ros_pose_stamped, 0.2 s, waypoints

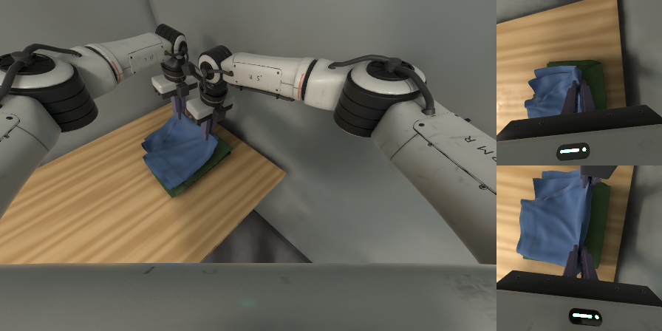R 560 144 910, 13 30 -95, 73 -68 -11, 8. L 673 265 907, 11 26 -96, 72 -68 -10, 8. Base. Head 0 55. Camera 142 0 1324, 57 0 -82, 0 -100 0
right_pose: {position: {x: 0.5605, y: 0.1442, z: 0.9095}, orientation: {x: -0.908, y: -0.385, z: -0.121, w: 0.112}}
right_gripper: {position: 0.0081}
left_pose: {position: {x: 0.6728, y: 0.2650, z: 0.9073}, orientation: {x: -0.911, y: -0.386, z: -0.101, w: 0.100}}
left_gripper: {position: 0.0078}
base: {forward: 0.0000, left: 0.0000, turn_left: 0.000}
head: {pan: 0.000, tilt: 0.962}

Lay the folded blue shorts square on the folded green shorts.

right_pose: {position: {x: 0.5634, y: 0.1413, z: 0.9055}, orientation: {x: -0.908, y: -0.386, z: -0.124, w: 0.107}}
right_gripper: {position: 0.0067}
left_pose: {position: {x: 0.6758, y: 0.2620, z: 0.9033}, orientation: {x: -0.911, y: -0.386, z: -0.103, w: 0.098}}
left_gripper: {position: 0.0042}
base: {forward: -0.0002, left: 0.0000, turn_left: 0.000}
head: {pan: 0.000, tilt: 0.960}
